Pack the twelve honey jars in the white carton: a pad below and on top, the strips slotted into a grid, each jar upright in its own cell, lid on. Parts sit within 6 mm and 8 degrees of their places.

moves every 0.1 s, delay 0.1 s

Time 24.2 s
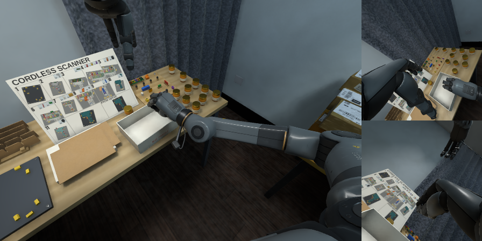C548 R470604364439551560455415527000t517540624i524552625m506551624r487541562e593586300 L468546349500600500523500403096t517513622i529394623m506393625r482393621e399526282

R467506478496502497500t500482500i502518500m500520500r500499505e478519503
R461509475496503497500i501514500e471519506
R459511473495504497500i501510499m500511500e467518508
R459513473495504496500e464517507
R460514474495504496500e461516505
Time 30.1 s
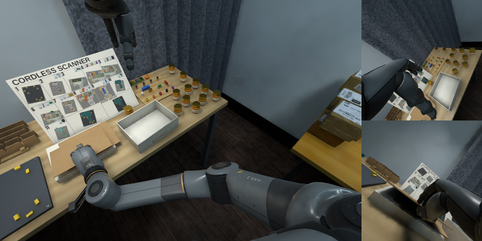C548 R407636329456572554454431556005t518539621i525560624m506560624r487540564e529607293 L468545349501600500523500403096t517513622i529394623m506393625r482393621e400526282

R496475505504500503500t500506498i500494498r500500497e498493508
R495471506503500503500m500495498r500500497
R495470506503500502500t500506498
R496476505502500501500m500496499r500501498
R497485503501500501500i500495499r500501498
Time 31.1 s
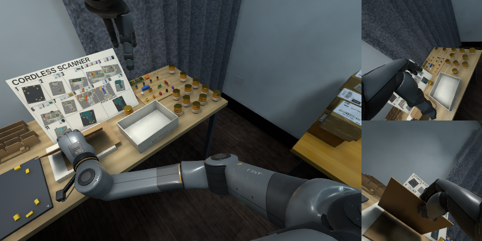C548 R404618332452564560459423550000t517541621i524556623m506556623r487542557e527603297 L468546349501600500523500403096t517513622i529394623m506393625r482393621e400526282

R505495503501499500500t500507498
R511490505502498500500i500493498m500495498
R524485511503497500500e527496515
R536484518504496499500e541494519
R544486522505495499500m500494497e549492518
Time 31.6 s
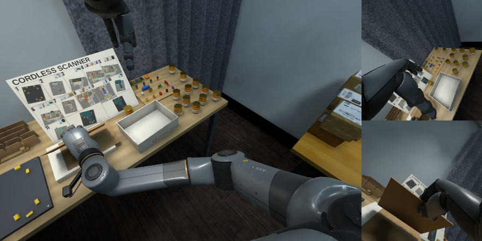C548 R412613336450562560457422545000t516540622i524555624m506555624r486543556e540602303 L468546349501600501523500403096t517513622i529394623m506393625r482393621e400526282

R548489523505495500500e553490515
R549491524505495500500e554487511
R550493525505495500500e554485506
R550495524506495500500e552483502
R550496525506495500500e550482498
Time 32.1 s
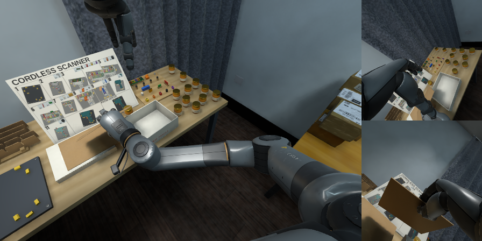C548 R438607349444556561453418533000t516540622i524555624m506555623r486543556e569594308 L468546349501600501523500403096t517513622i529394623m506393625r482393621e400526282

R550496525505495500500e547480494
R550497525505495500500e543478493
R549499524505495500500e538474494
R545500523504496500500e531470497
R534500518503497500500i499493497m500494497e521473499
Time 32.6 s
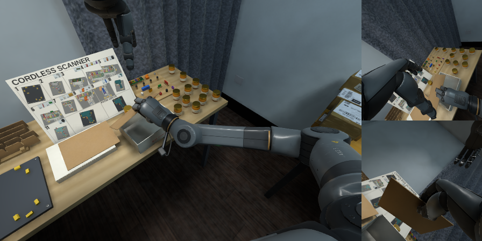C548 R463605361439550562451415520000t516540622i524555624m506555623r486543556e588584305 L468545349501600500523500403096t517513622i529394623m506393625r482393621e399526282

R521501512502497500500
R509501506
R502500502
hold
hold
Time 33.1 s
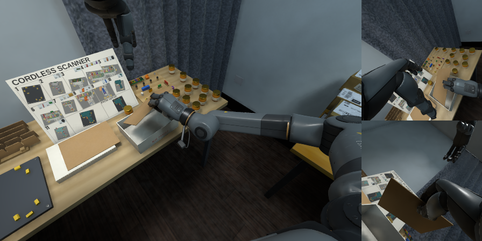C548 R473606366437548561450415515000t516540622i524555623m506555623r486543556e594576305 L468546349501600500523500403096t517513622i529394623m506393625r482393621e400526282

R498501498500501500500
R496504496499501500500
R495510495499501500500
R495514496499501500500
R496520498
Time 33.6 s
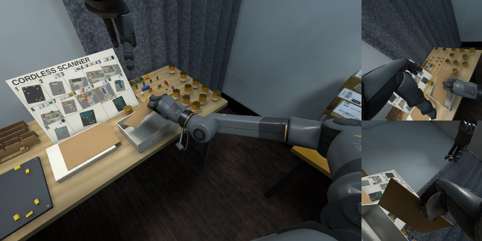C548 R471609365438549561450415517000t516540622i524555623m506555623r486543556e593579305 L468546349501600500523500403096t517513622i529394623m506393625r482393621e400526282

R498523500
R499525501
R498526501499501501500
R496524503496503503500
R494520504494506505500
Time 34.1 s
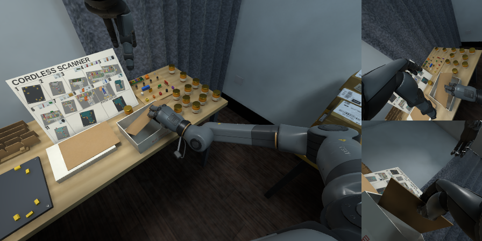C548 R470622365438549561452415519000t516540622i524555623m506555623r486543556e587586305 L468546349500600500523500403096t517513622i529394623m506393625r482393621e399526282

R493516504493507506500
R494513504493507507500
R496509503495506506500
R497505502498504503500
R499503500499502501500
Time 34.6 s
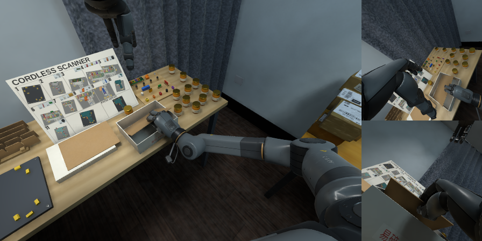C548 R467629367439549562464413533000t516540622i524555623m506555623r486543556e582594302 L468546349501600500523500403096t517513622i529394623m506393625r482393621e400526282

hold
Ri499492497
R500499500
hold
hold
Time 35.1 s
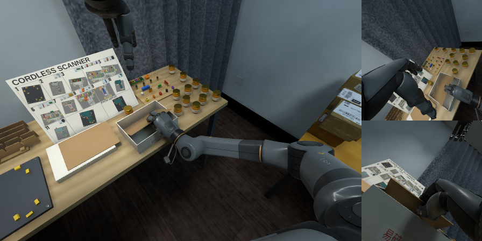C548 R467630368440550563465413535000t516540622i524555624m506555623r486543556e582595301 L468546349501600500523500403096t517513622i529394623m506393625r482393621e400526282

hold
R500500500 Lr501508501
Lr503537497
Lr505562472
Lr504554453
Lr501527452
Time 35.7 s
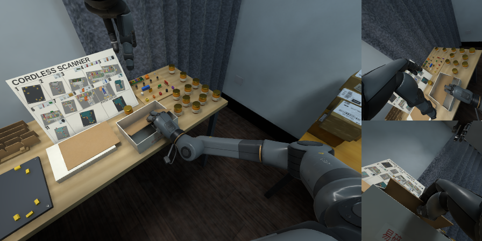C548 R467630368440549563465413535000t516540622i524555624m506555623r486543556e582595301 L468546349501600500523500403096t517513622i529394623m506393625r487454595e400526282

hold
Lr500500490
Lr500500497
L502499501501501499500
L505497503502502498500r500500499
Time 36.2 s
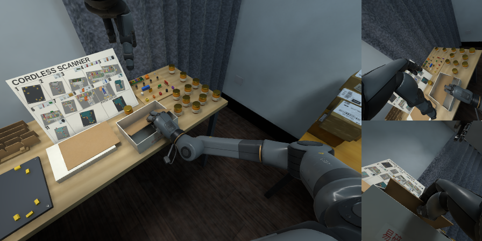C548 R467630368440549563465413535000t516540622i524555624m506555623r486543556e581595301 L468545349501600501522501402096t517513622i529394623m506393625r487460567e399526282

L510494507505504496500
L517491512508506493500
L521488514511508491500
L523486514512509490500
L524484513512509490500
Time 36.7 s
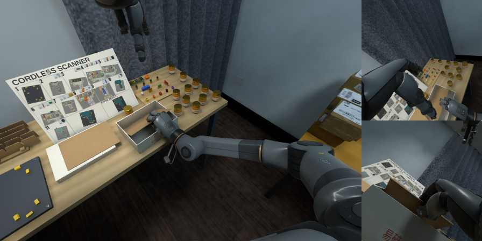C548 R467630368440549563465413535000t516540622i524555624m506555623r486543556e581595301 L476541355513598514513512402096t517513622i529394623m506393625r487460567e400528283

L524483511512509490500
L524481509512510490500
L524479508512510490500
L523478506512509489500
L522477504512509489500
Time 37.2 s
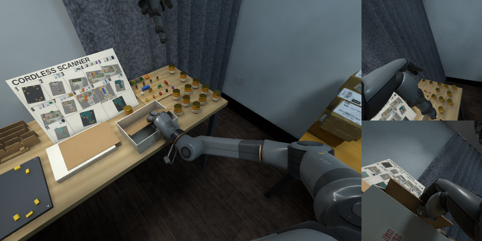C548 R467630368440550563465413535000t516540622i524555624m506555623r486543556e581595301 L492529362537587532498535406096t517513622i529394623m506393625r487460567e401533285

L521476502512509489500
L520476501512509489500
L519475499513510490500
L519474497513510490500
L517473495512509489500
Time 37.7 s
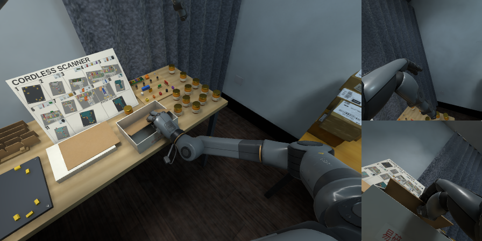C548 R467630368440550563465413535000t516540622i524555624m506555623r486543556e582595301 L504514362559569541491557418096t517513622i529394623m506393625r487460567e402537287

L516473493512509489500
L515473491512510490500
L513473490512510490500
L512473488511509490500
L510475488511509490500e506511505
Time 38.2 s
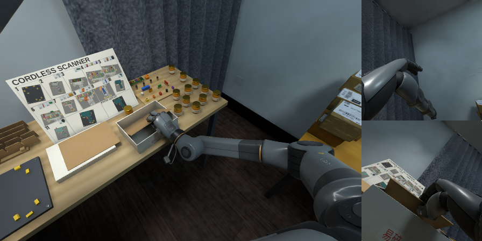C548 R467630368440550563465413535000t516540622i524555624m506555623r486543556e582595301 L512498357578547542490575434096t517513622i529394623m506393625r487460567e404542289

L508479489509507492500e506512505
L505486493506505494500e504507503
L502492496504503496500e501504501
L501497498
hold
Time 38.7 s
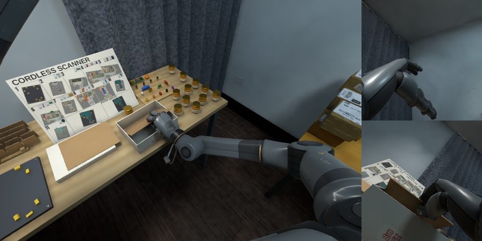C548 R467630368440549563465413535000t516540622i524555624m506555623r486543556e581595301 L514491353585535540493582444096t517513622i529394623m506393625r487460567e406545291

hold
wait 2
L500499498498501499500
L502498496496503496500
L503497493493505493500e499499499
L504495490491506491500e499496499
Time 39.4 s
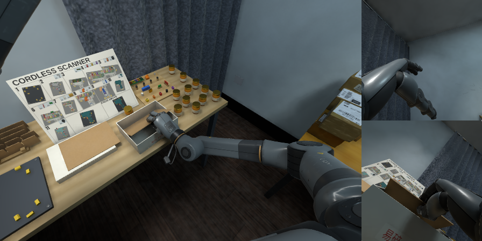C548 R467630368440549563465413535000t516540622i524555624m506555623r486543556e581595301 L515491352588533535494580440096t517513622i529394623m506393625r487460567e406546291

L505492487488508489500e500499500
L505490485485510486500e500499500
L505489483482512483500e500500500
L504487482479514481500e500501500
L503485482475515480500e500500500
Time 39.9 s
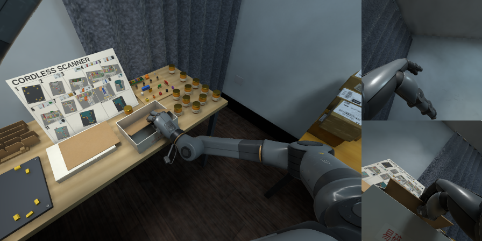C548 R467630368440549563465413535000t516540622i524555624m506555623r486543556e582595302 L518485343598515511499561421096t517513622i529394623m506393625r487460567e405545291

L502484482472516479500e500500500
L500481482470518477500e500500500
L497480484467520475500e498501499
L495480487464521474500e498500499
L493480491461522474500e500500500
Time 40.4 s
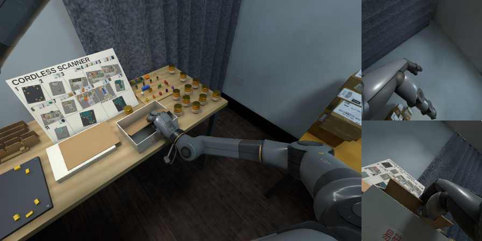C548 R467630368440549563465413535000t516540622i524555624m506555623r486543556e581595301 L518473333593469481483510402096t517513622i529394623m506393625r487460567e405544290

L491481494459523474500
L490484498457524473500
L489486503455525473500
L489489507453525473500
L490493510452526473500
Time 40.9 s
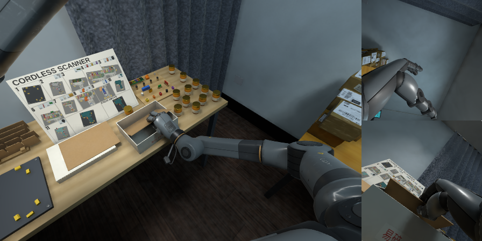C548 R467630368440549563465413535000t516540622i524555624m506555623r486543556e581595301 L511463332556417496434459437096t517513622i529394623m506393625r487460567e405544290

L491497512451526473500
L492501515450526473500
L494505516450526473500
L497509516451526473500
L499513516451525473500e500501500
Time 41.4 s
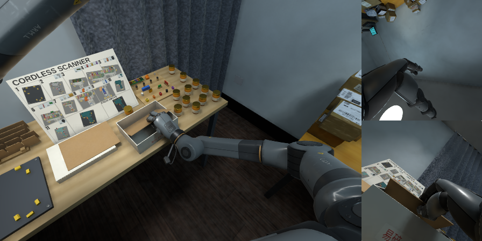C548 R467630368440549563465413535000t516540622i524555624m506555623r486543556e581595302 L506463342526423558403480516096t517513622i529394623m506393625r487460567e404545290

L501515514451524474500e497498498
L502516512452523474500e497498498
L504517510454521475500e498500499
L505517509455520475500e499498499
L506518508456518476500e499498499
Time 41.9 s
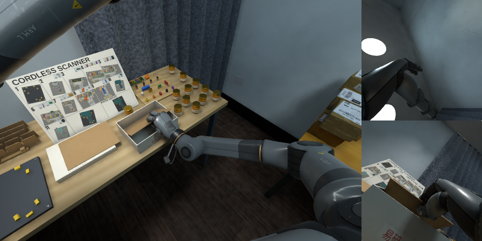C548 R467630368440549563465413535000t516540622i524555624m506555623r486543556e582595302 L508473350537482591427555541096t517513622i529394623m506393625r487460567e404543289

L505517507459516477500e498500499
L505516505461514478500e498500499
L505515504463513479500e500501500
L505514503466511481500e500501500
L505513503469509483500e498499499
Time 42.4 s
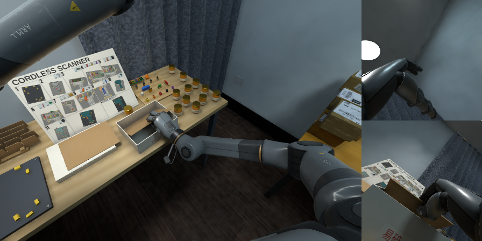C548 R467630368440549563465413535000t516540622i524555624m506555623r486543556e582595301 L512483353565526571467594497096t517513622i529394623m506393625r487460567e403543289

L504511503473507485500e499497499
L503510502476506486500e499498499
L502509501479505488500
L502507501482504491500
L502505501486503493500
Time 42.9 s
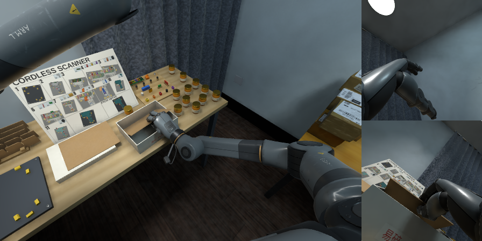C548 R467630368440549563465413535000t516540622i524555624m506555623r486543556e581595301 L514490353581535546488588455096t517513622i529394623m506393625r487460567e403543289

L502504501490502494500e500500500
L501503501494501496500
hold
Rm500493497
hold
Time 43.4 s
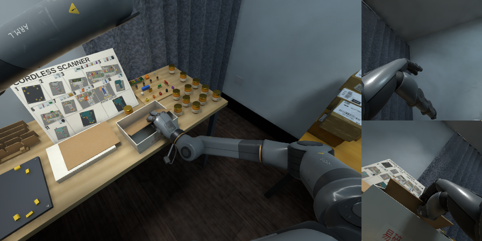C548 R467630368440549563465413535000t516540622i524555624m506555623r486543556e581595301 L515491354585535539492582443096t517513622i529394623m506393625r487460567e403543289

hold
R500500501t501506499i500495498m500496498 L493503499499499501500t500497501i500503501m500503500
R500500502499501500500t500502499i500499499m500499499 L484508498499497503500t500492502i499508501m500509500
R498499503495501496500t500499500i500501500m500501500 L471516497498494504500t500488502i499511501m500512500
R497498502491500491500i500501500m500501500 L460522496497493505500t500490501i499512500m500512500
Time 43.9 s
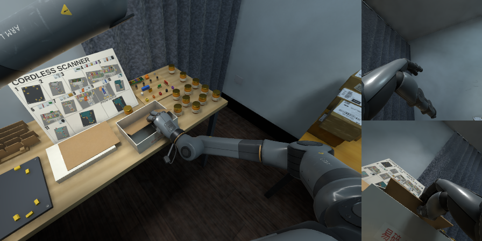C548 R467630368441551562465414537000t516539622i524555624m506555624r486543556e581595301 L510494353583538542492581442091t517508623i528400625m506399625r487460567e397543284

R497497502488500489500t500498500i500502500m500502500 L455526495497492507500t500489500i499511500m500512500
R497497502488500489500t500498500i500503500m500503500e502496502 L454528495497492507500t500491500i499511500m500512500e467495461
R496496503488499489500t500493500i501507500m500508500r500499502 L454529495496492507500t500490500i499512500m500512500
R497497504488500489500t500491501i501508501m500509501r500499505 L454529496496491507500t500489500i499511500m500512500
R498499504488500488500t500492501i501507501r500499505 L455529496496491507500t500491500i499512500m500512500
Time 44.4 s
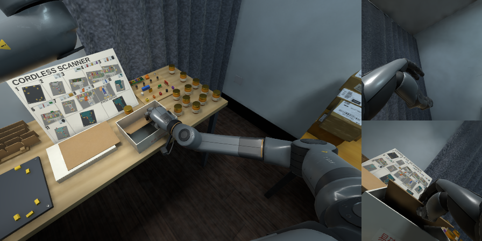C548 R465629369453574548448433553011t516534623i525561624m506561624r487542557e582589305 L485509351570550551492577436056t517492624i527419625m506418625r487460567e380542263

R499501504488501488500t501495501r500499505 L455530496495491507500t500491500i499512500m500512500
R500502503488501488500t501497500i500502500m500502500r500499505 L455530496495492506500t500491500i499512500m500512500
R501502501489501489500r500499505 L455529495495492506500t500490500m500511500
R504499498493501493500i500501500 L455529495494491506500t500489500i499506500m500505500
R507496494 L455530496494491506500i500502500
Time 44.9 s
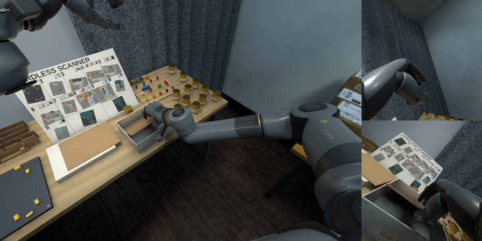C548 R466631370470591530437458565023t517527623i525567624m506567625r487540566e579571316 L460526349554562557495570429025t517477624i525435625m506436625r487460567e373538239

R509494491 L456530496494491506500t500492498i499506499m500505499r500500499
R510492490 L457530496494491505500t500497500i500502500m500502500
R508492491 L456531496494491505500t500496499i500502499m500502499
R506492494 L455531496494491505500t501488497i500505498m500504498r500500498
R507485494 L455531496494491505500t500498500i500501500m500501500r500500501
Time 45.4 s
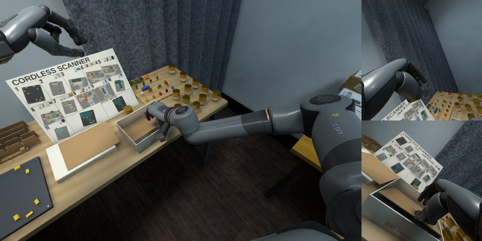C548 R470627365471591529436459565024t517526623i525567624m506567625r487540566e584568315 L435544348538573557501562421011t517468623i525440624m506440624r487460566e374531221

R510477492e513478498 L456531496494492505500t499502501i500498501m500498501r500500501
R516471492499500499500 L456531496493492504500
R523470493497500498500 L457532496493491504500
R535475493496500496500 L457532496493491504500t500501500
R545482493495501495500 L457533496493491504500
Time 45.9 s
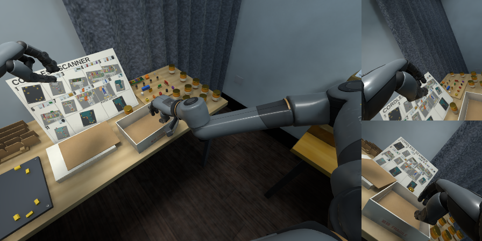C548 R479614361473593527435462566024t517526623i525567624m506567625r487540566e595552310 L410561346523582553510552415012t517467624i525439625m506439624r487460567e376526214

R549487493494501495500 L457532496493491504500
R551490493493501494500 L457532496493491503500
R552493493493501494500e525467466 L456533496492491503500
R552495493494500494500e522470464 L457533497492491503500
R552497493494500494500 L457533497493491502500
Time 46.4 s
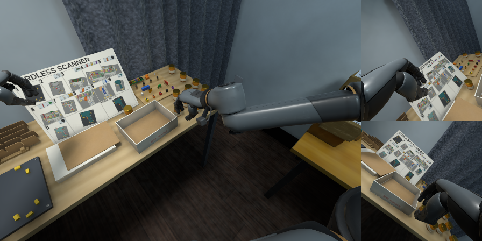C548 R507608356484597517433476571024t517526623i525567624m506567625r487540566e609536292 L385580345509590543522541411012t517468624i525439625m506439624r487460567e375528215

R553499493493501494500 L457533497493491502500
R553501493493501494500 L457533497492491502500
R552503493494501494500 L458533497492491502500
R550506493494501494500 L458533497492491502500
R546507493494500494500 L457533497492491502500e495516514
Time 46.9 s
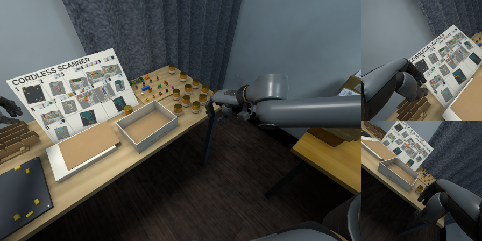C548 R536609352494600506432492573024t517526623i525567624m506567625r487540566e617530273 L361598343500595531536529411012t517468624i525439625m506439624r487460567e372537220

R534506495495500495500 L457533498492491501500e496515516
R521505498 L458533499493491501500
R510503500 L458534498493491500500
R503500500499500499500 L458534497492491500500
L459532498492492500500
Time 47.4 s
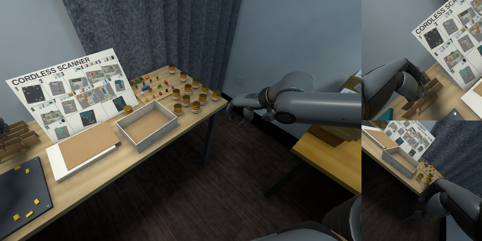C548 R549611350499600500432499573024t517526623i525567624m506567625r487540566e618529267 L337617341496599517550516415012t517468624i525439625m506439624r487460567e371547230

R500500501 L463530498493492500500
L472522499496494500500
L483514500497496501500
L492506499
hold
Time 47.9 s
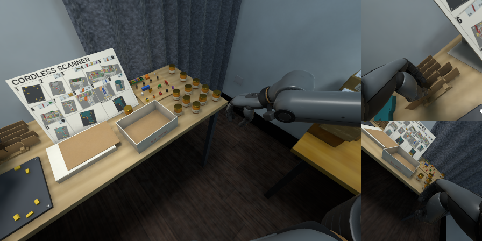C548 R549611350500600500432500573024t517526623i525567624m506567625r487540566e618529267 L322630340495600506560508420012t517468624i525439625m506439624r487460567e372555239

hold
hold
L501503501501500500500
L502506501
L503510501502500500500
